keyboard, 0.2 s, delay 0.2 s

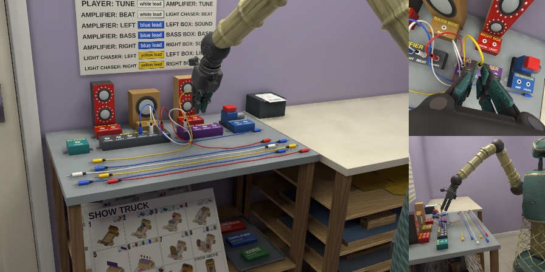R -8 386 1363, -20 88 43, 91 0 42, 10. Base. Camera 503, 1 34 94, 100 -3 0

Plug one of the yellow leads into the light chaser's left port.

> f17 s2 x10
